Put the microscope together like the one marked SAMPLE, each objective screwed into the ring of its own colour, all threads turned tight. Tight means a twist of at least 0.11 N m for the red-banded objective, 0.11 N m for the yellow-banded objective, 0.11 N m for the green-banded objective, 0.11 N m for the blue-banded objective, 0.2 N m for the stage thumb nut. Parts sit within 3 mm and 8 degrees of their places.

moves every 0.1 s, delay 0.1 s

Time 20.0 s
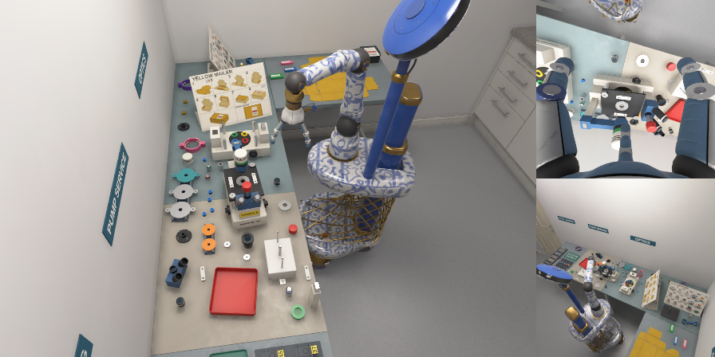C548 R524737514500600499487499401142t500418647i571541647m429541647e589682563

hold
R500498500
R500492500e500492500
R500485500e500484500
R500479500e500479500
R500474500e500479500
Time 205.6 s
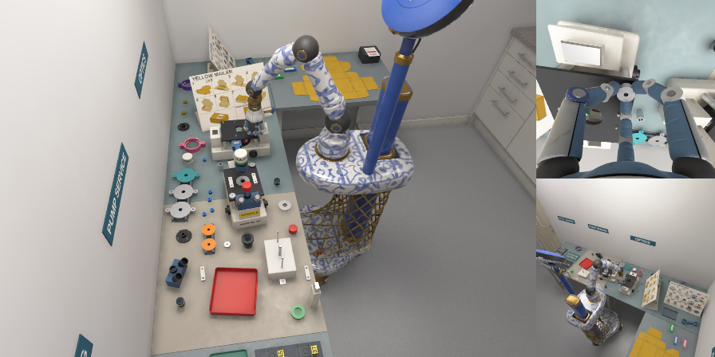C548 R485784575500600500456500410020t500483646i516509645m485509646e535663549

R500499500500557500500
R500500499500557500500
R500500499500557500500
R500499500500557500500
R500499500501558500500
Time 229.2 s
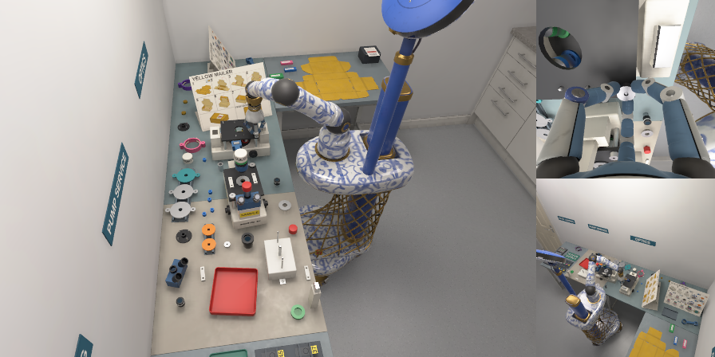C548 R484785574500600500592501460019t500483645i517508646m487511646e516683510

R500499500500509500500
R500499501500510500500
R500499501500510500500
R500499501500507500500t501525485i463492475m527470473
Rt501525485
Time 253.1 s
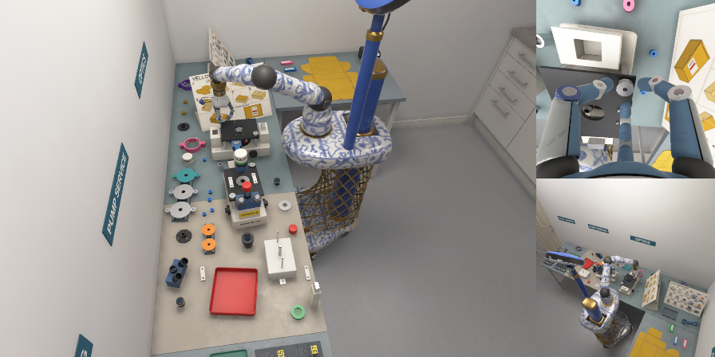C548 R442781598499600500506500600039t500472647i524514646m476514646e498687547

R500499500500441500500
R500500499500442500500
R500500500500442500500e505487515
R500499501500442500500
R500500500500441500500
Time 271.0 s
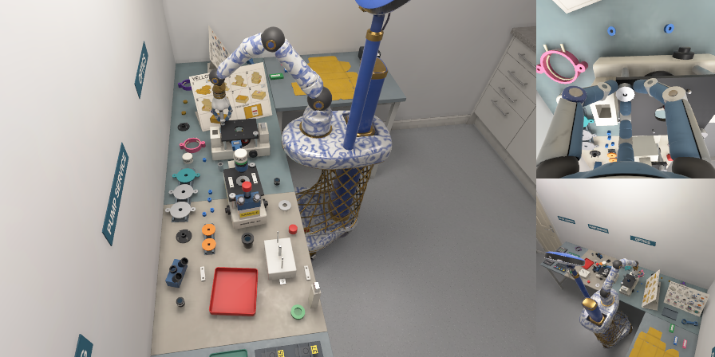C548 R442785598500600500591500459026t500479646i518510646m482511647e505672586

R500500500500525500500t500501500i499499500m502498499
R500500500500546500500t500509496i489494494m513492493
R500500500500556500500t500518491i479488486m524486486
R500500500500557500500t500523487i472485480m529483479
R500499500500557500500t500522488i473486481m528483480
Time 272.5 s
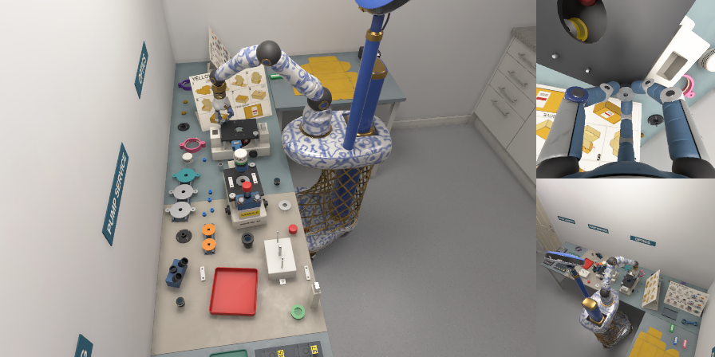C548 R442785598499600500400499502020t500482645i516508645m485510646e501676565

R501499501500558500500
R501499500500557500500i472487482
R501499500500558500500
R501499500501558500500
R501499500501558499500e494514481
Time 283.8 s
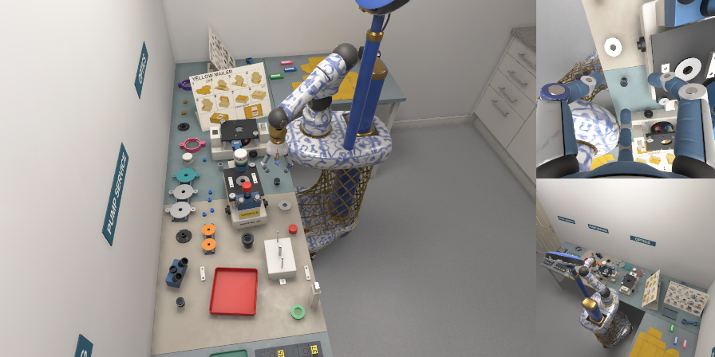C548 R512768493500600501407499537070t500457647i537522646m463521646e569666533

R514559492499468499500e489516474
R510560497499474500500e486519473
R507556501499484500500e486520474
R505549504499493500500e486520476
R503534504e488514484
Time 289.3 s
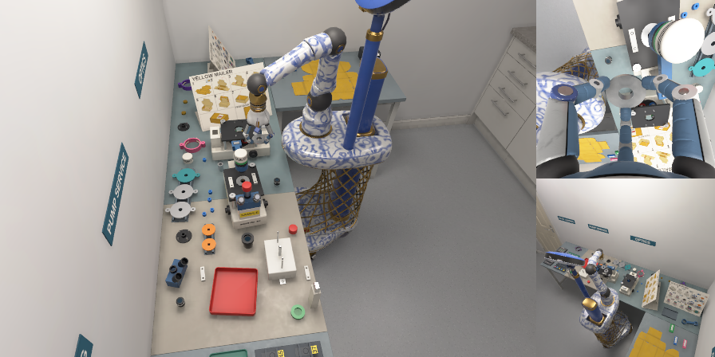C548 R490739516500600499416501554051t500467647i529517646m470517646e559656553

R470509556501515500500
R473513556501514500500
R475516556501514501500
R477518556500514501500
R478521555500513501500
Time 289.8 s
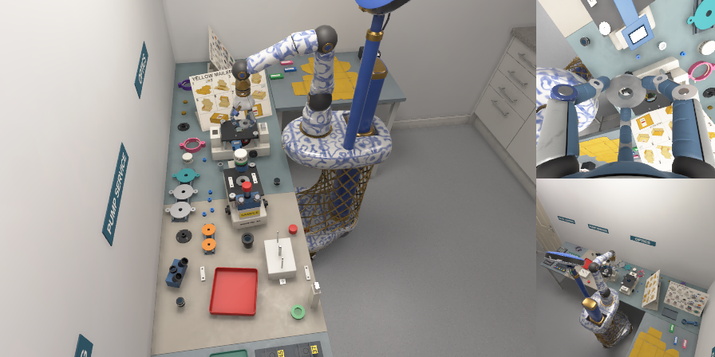C548 R473745549500600499436501577051t500467647i529517646m470517646e549656554

R480525556501513501500
R482529553501512501500
R485535550501511500500
R488541545501509500500e458518492
R494544534501506501500i487491495m515493495e462518495
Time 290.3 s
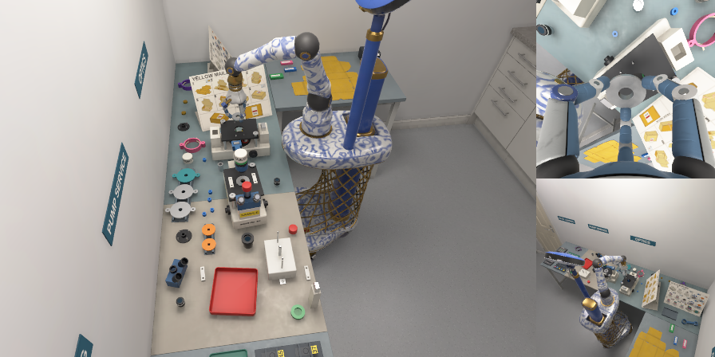C548 R464761577500600499454501589051t500467647i529517646m470517646e528663549

R498543523e469516498
R501532513
R502520506
R503513501
R502510500
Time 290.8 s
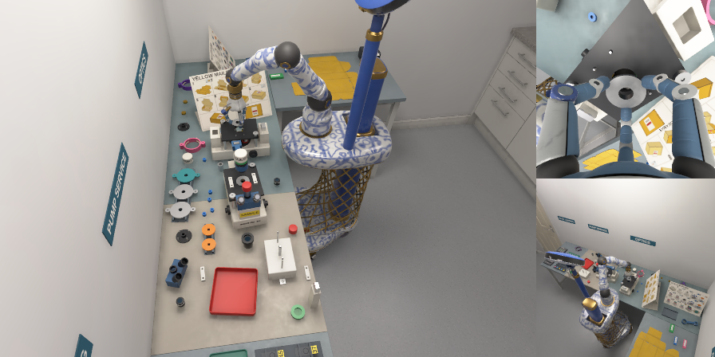C548 R463778586500600500457500591051t500467647i529516646m471518646e518669549

hold
R501502500i486493495m513491495
R501500500
hold
R500500500
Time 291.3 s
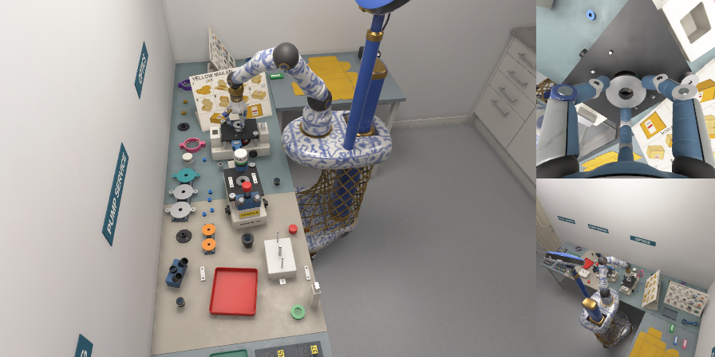C548 R463780586499600500458500591051t500467647i529516646m470517646e517669549

R500505500
R500510500499500500500
R500512500
R500510501
R500505500
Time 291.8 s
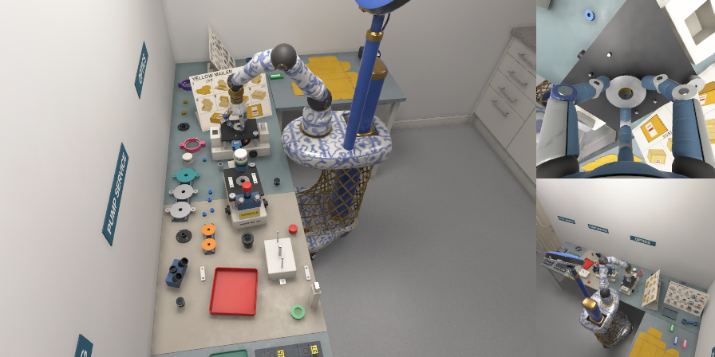C548 R463784586499600499458500591051t500467647i529517646m470517646e515670549

hold
R500501500
hold
Rt500508497i490494497m511495497
Rt500503499i497498499m504498499
Rt500499500i501500500m499500500
Rt500499500i501501500m499501500
Rt500499500i501501500m498501500
Rt500498500i502501500m498501500
Rt500494500i505503500m494503500
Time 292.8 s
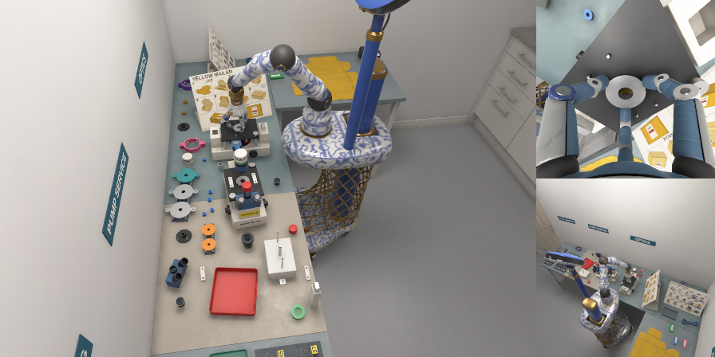C548 R463785586499600499457500591054t500465647i530517646m469518646e514671549

Rt500491500i508505501m492505501
Rt500491500i508505501m491505501
Rt500496500i507505501m492505501
Rt500501500i506504501
Rt500502500m495503501
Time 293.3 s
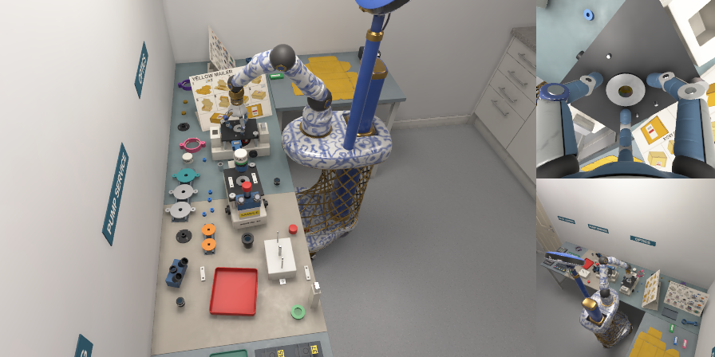C548 R463785586499600499457500590070t500456647i536521646m462522646e514671549

hold
hold
R498488499t500505500i496498500m504498500
R495474495t500511500i490494500m510495500
R488463484500497500500t500512500m510494500
R479458473500493500500t500512500i489494500m510494500e516494491
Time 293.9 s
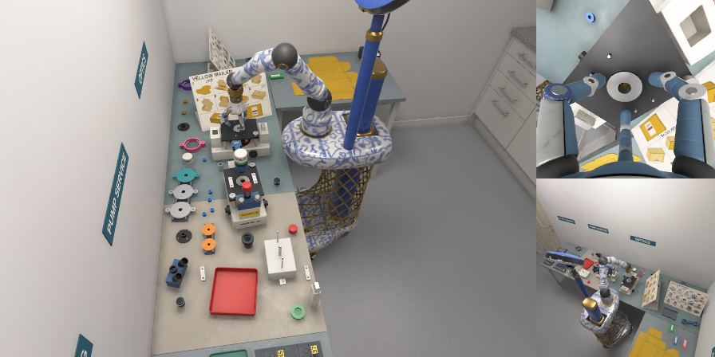C548 R462780585499600499457500591066t500462647i536521647m463522647e518669549

R473458467500489500500t500505500i490494500m510494500
R471460464500486500500t500505500i495497500m509495500
R470461462500484500500i495497500m504497500
R470462461500483500500t500501499i498499499
R469464461500483500500t500505499i493496498m505497498
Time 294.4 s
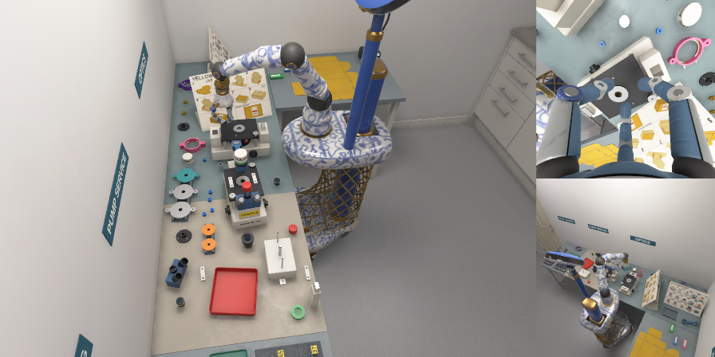C548 R447755565499600500437499578037t500474647i523514647m476514647e522668545

R469464461500483500500t500501500i499499500m502499500
R469465461500484500500t500503500i496498499m504498499
R468466460499486500500t500498501i502501501m500501501
R470472462499490500500
R474479467499493500500
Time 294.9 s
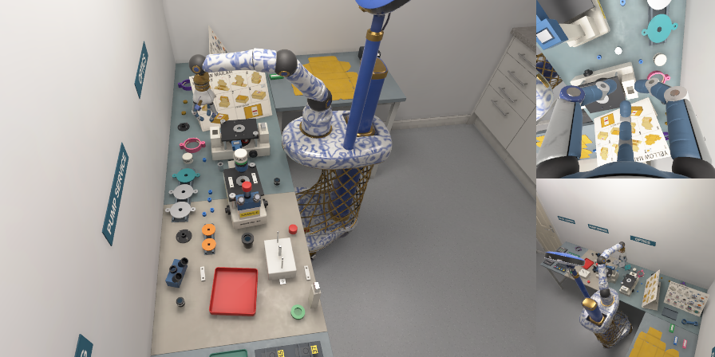C548 R431736544499600500418499557031t500476646i520512646m479512646e511676542

R482490477m499500500
R489500487
R495503493
hold
hold
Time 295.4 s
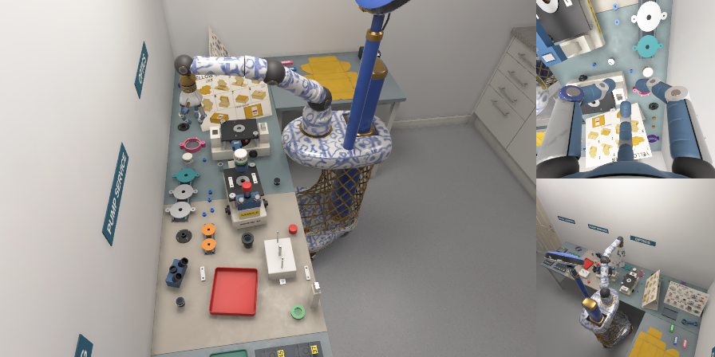C548 R424733535499600500415499553034t500475647i521512647m478513646e505682542

hold
B498502500
B494507500
B488513500
B482520500
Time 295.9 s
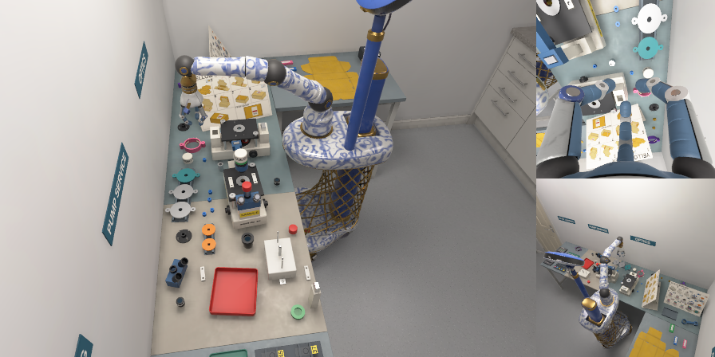C548 R427733533499600499415500553034t500475647i521512647m478513646e508682540

B477525500
B474529500
B472529500
B473529500
B476526500
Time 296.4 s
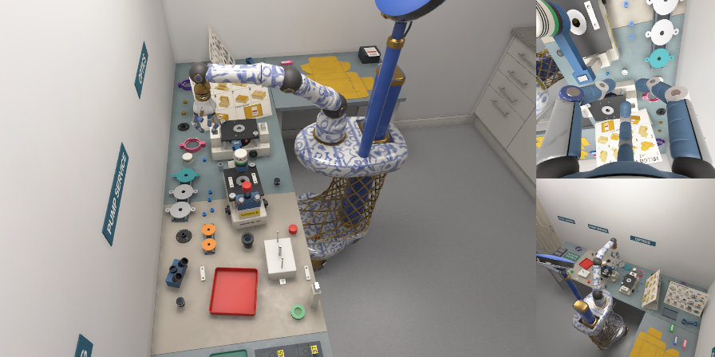C548 R443733520499600500415499553034t500475647i521512647m478513646e523682527

B480522500
B486516500
B492509500
B498504500
B501506500
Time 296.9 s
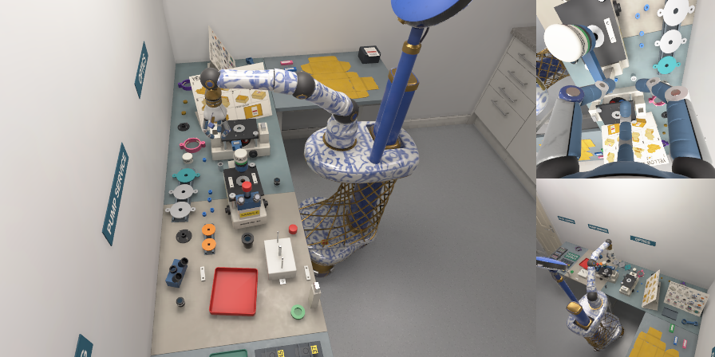C548 R450733513499600500415499553034t500475647i521512647m478513646e531682520

B503514500
B503522500
B504530500
B506537500
B507543500
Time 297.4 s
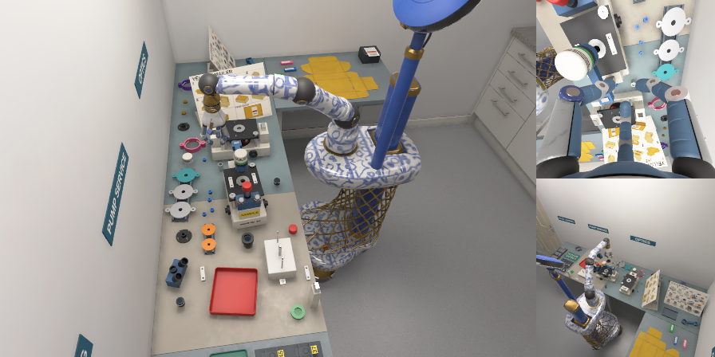C548 R450733503499600499415500553034t500475647i521512647m478513646e531682512

B507548500
B508551500
B509554500
B509556501
B508556501
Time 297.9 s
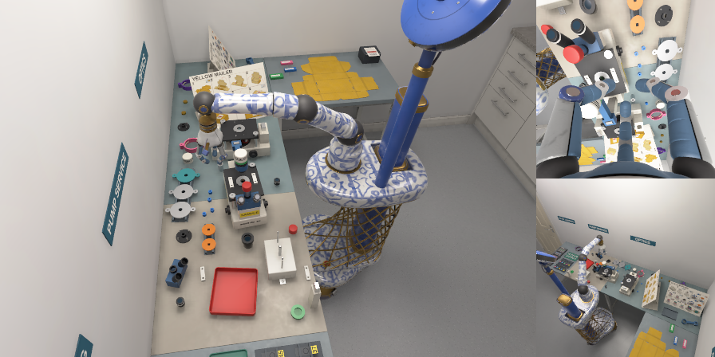C548 R449733471499600500415500553034t500475647i521512647m478513646e530682479

B508556500
B508554500
B508551500
B508547500
B507542500
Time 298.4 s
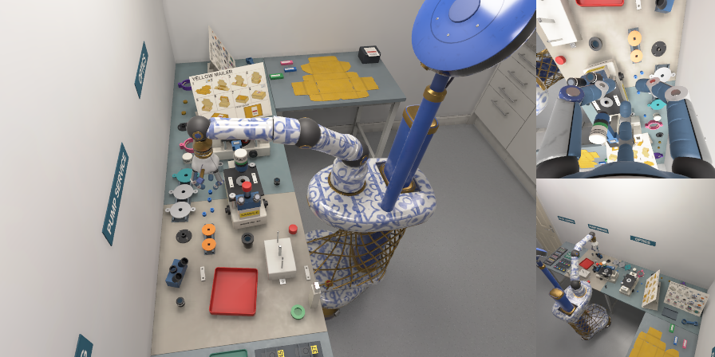C548 R449733442499600500415499553034t500475647i521512647m478513646e530682450

B506536500
B504530500
B503522500
B502513500
B501506500
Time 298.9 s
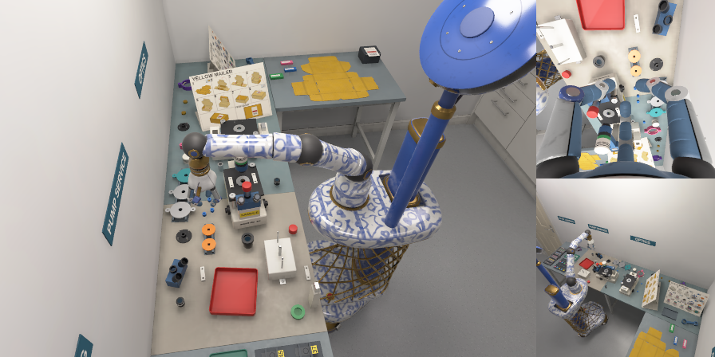C548 R449733428499600500415499553034t500475647i521512647m478513646e530682435

hold
hold
hold
hold
R498510498
R496522495
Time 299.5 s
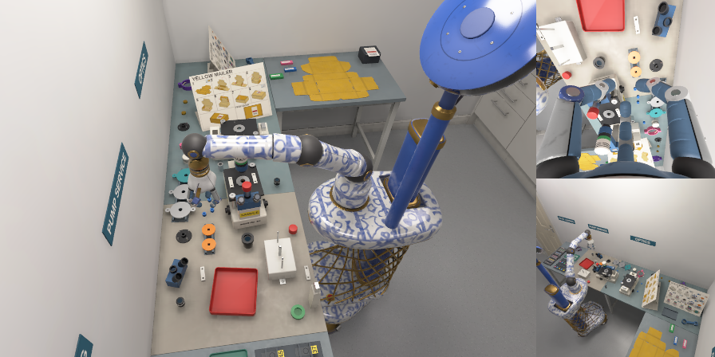C548 R449733428499600500415499553034t500475647i521512647m478513646e529683435

R493536491500498500500
R492545488500496501500
R491551487500495501500
R490554487500494502500
R490555487499493502500
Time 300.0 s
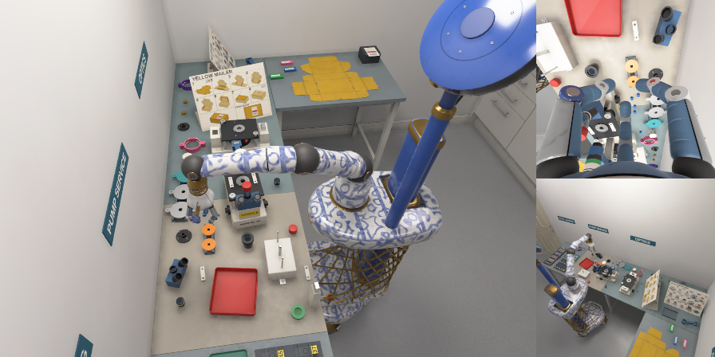C548 R445753423499600500413499549034t500475647i521512647m478512646e527688431

R490555487499492502500e490524489
R490555487499492502500e489528489
R490555486499493502500
R491554487500494502500
R491553489500494502500
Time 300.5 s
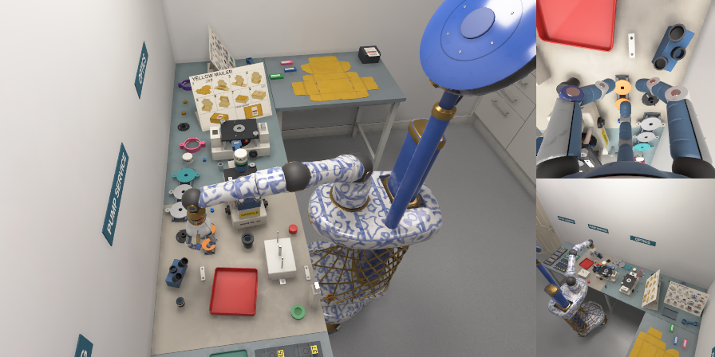C548 R439783415496600498407497537034t500475647i521512647m478512646e520703425

R492547491
R494539493499498501500
R496527495
R498516498
R499506499
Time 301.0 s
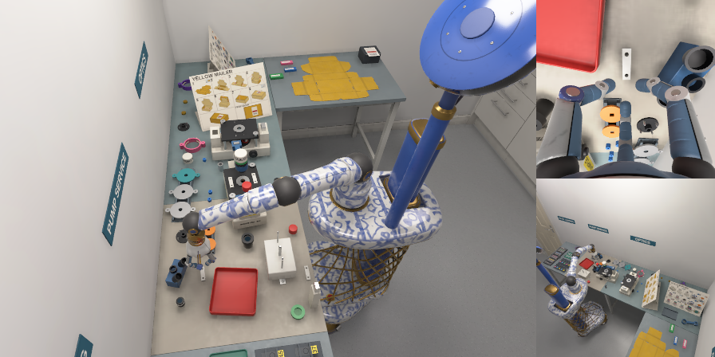C548 R436807410495600498405496531034t500475647i521512647m478512646e514719425

R500501500
hold
hold
R500509499
R499519499500499501500
R499523500
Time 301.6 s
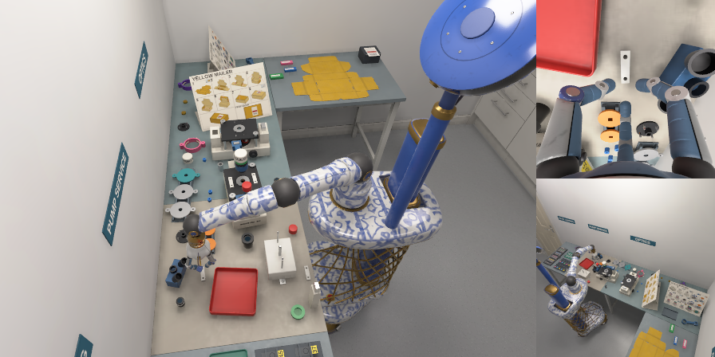C548 R435811410495600498405496531034t500475647i521512647m478512646e514721425

R499520500
R499516500
R500512500
R500506500
hold
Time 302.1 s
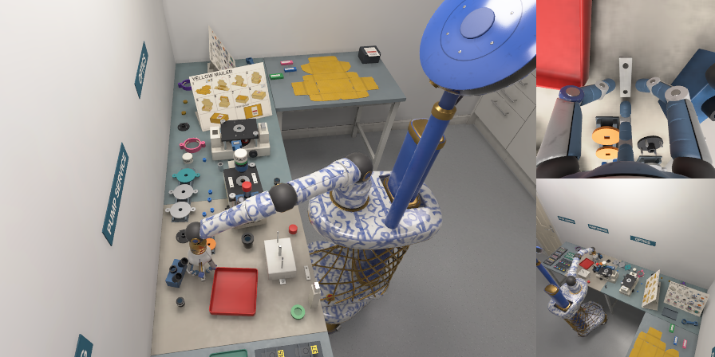C548 R435820410494600498405495530034t500475647i521512647m478512646e513726425

R500500500
Rt500503500i498498500m502499500
Rt500506500i496497500m504498500
Ri495497500
Rt500506500i495498500m504498500
Rt500505500i495498500m504498500
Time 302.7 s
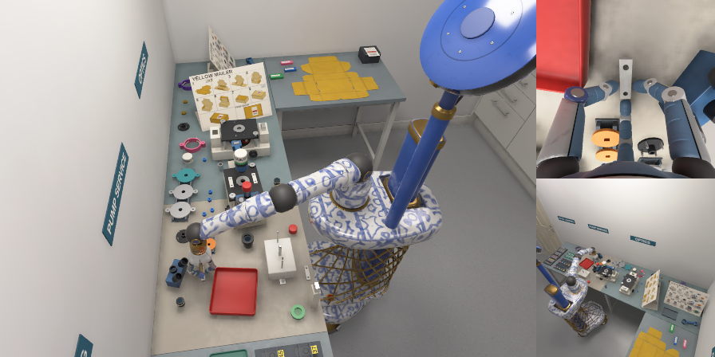C548 R435820410494600498405495530023t500481647i517510647m482511647e513727425

Rt500505500i495497500m504498500
Ri495497500m504497500
Rt500503498i496497498m503498498
Rt500506497i492495495m507496496
Rt500507496i491495494m508495495
Ri492495495
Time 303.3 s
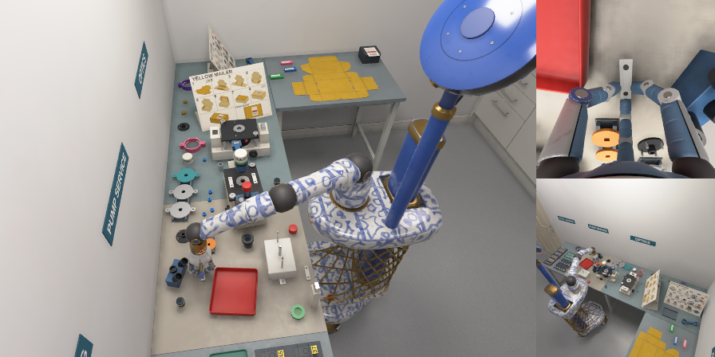C548 R435820410494600498405495530017t500484647i513509646m485509646e513727425

Ri493495496m507496497
Ri494494496
hold
hold
R500491500
R500481502
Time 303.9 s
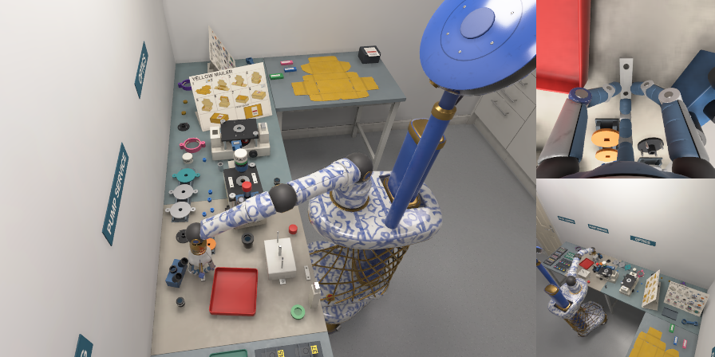C548 R435820410494600498405495530016t500485646i514509646m485508646e513726425

R503471508501496499500e505479499
R505466516501491499500e507472500
R507461525501484498500
R509458534502477498500
R510459538502473497500i493496496
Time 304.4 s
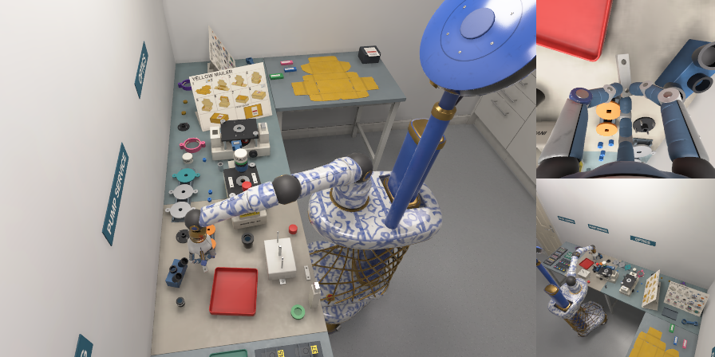C548 R437803418496600498401496513011t500487645i512508645m489507645e516709428

R510460540502473497500
R509467538502478497500
R508474534502484498500
R506488524501491499500i494494497
R503500515
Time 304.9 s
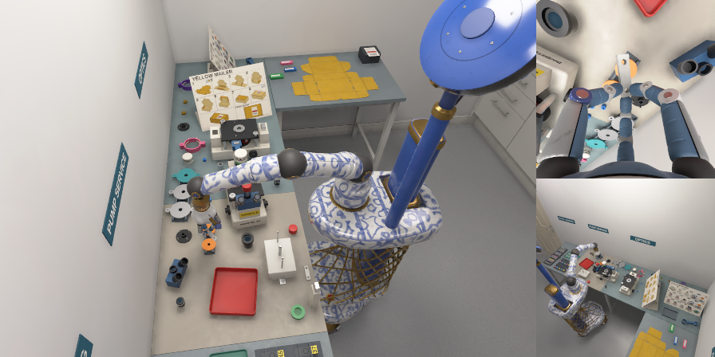C548 R442785438499600500404499473011t500487645i512508645m489507645e519694436

R501504507
hold
hold
hold
B500499500
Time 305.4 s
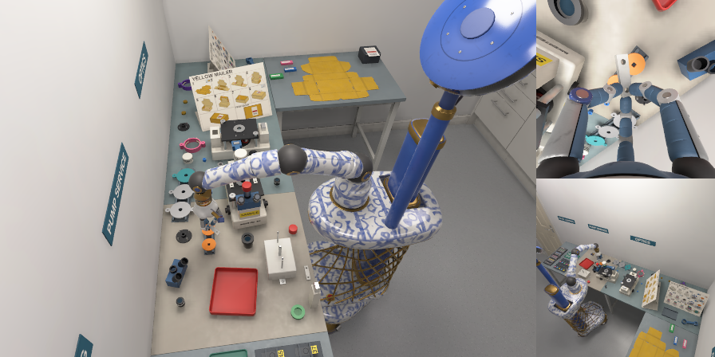C548 R442786441499600500404499472011t500487645i511508646m489507645e519694437

B499492500
B498479499
B498466498
B497459498
B497459498
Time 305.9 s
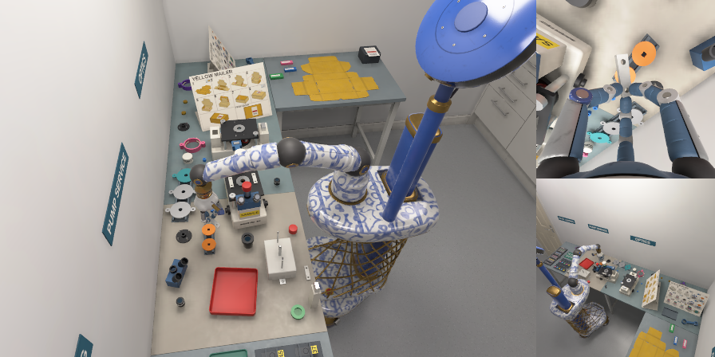C548 R441786455499600500404499473011t500487645i511508646m489507645e518694450

B497464499
Ri495493496m502497499 B498474499
B500488499
B501489500
B502478501
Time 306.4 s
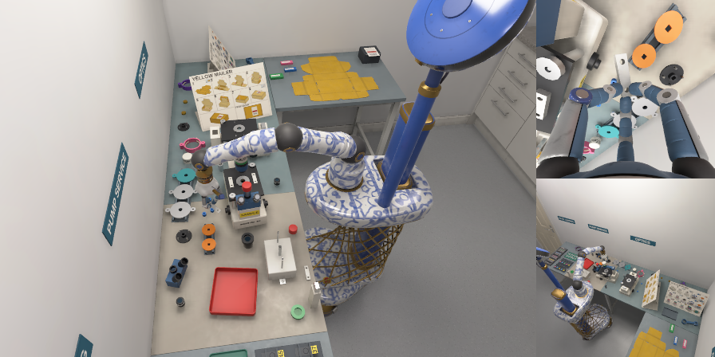C548 R440786467499600501404499473011t500487645i512507646m489507645e516694463

B503466501
B504464500
B503472500
B501487501
hold
